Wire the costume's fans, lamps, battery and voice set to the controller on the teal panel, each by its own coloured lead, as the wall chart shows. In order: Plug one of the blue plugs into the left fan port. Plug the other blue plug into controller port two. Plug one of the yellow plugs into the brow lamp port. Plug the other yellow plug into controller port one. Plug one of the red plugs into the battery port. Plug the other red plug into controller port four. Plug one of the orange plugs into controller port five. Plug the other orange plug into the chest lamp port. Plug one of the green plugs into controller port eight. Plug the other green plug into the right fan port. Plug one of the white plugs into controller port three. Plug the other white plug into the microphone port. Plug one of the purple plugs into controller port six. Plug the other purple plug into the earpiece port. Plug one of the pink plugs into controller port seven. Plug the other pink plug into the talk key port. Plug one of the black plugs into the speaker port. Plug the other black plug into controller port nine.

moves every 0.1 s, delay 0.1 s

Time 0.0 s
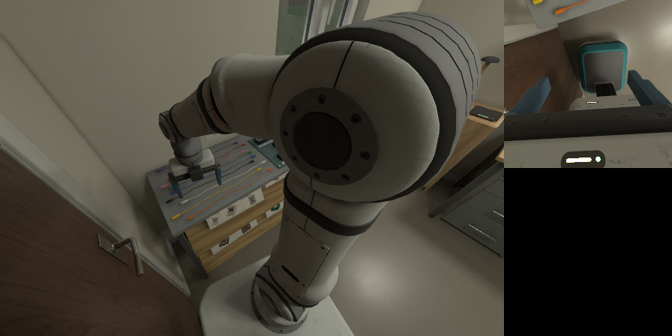C546 R460614339500600501590500543110e518515278

hold
B500500498
B501500492
B503500483
B505500472
R500500501 B506500461
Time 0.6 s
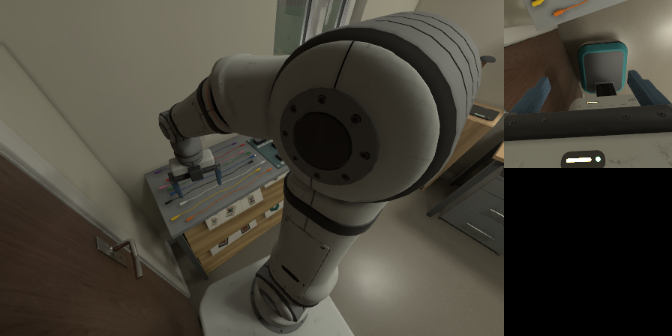C546 R460613339500600501590500543110e518515278

B507500450
R501500500 B508499440
B509499431
B510499421
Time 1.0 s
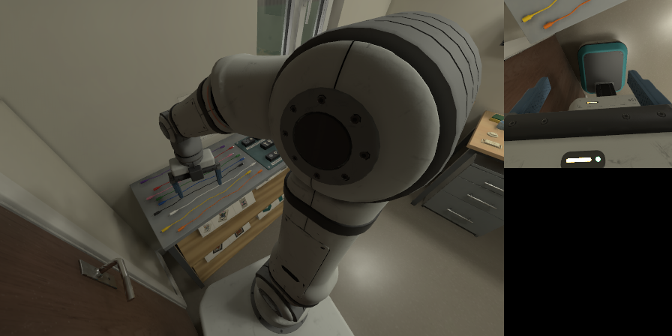C546 R461614339500600501590500543110e518515278

B512498413
R501500501 B513498406
B514498398
B514497391
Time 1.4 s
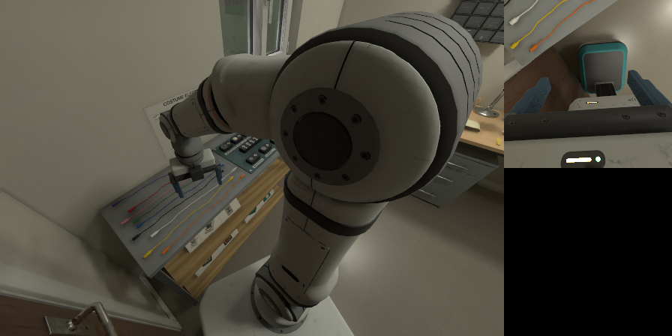C546 R461614339500600501590500543110e518515278

R500500501 B516495387
B514497384
R499500499500501500500 B513497379
B516492385
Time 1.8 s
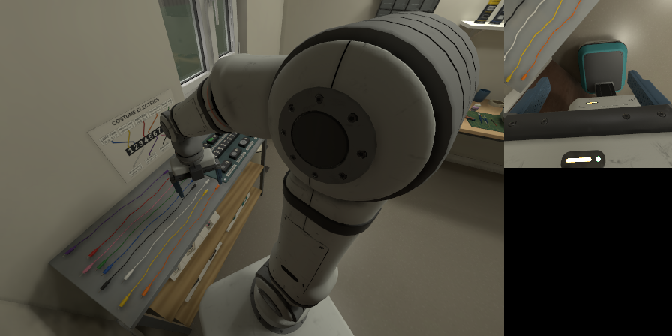C545 R461613340500600501591499542110e519514280

B516492390
B511496394
B514491401
R503500503 B517486415
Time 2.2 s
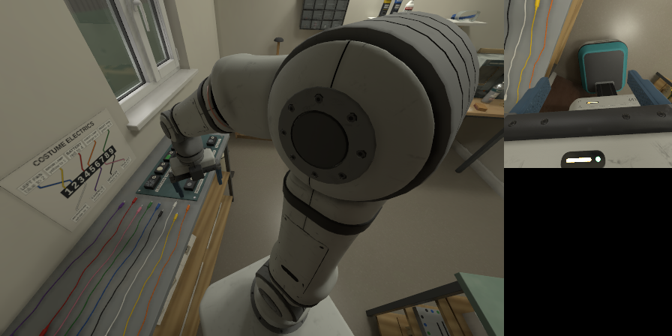C545 R461613340500600501591499542110e520514281

B513493425
R495498491 B513491425
B514486437
B510489441
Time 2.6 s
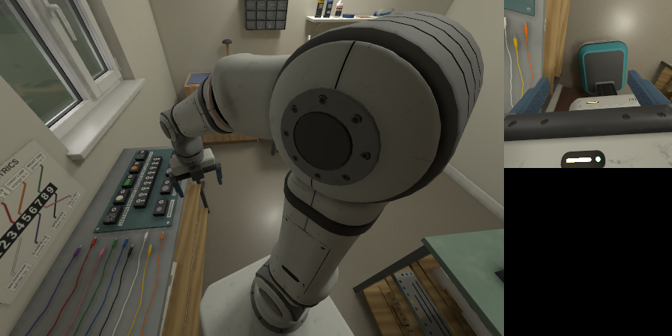C546 R460614339500600500591500542110e518515277

B507490439
R498499494 B508485449
B505485453
R500500500500499500500 B503487455
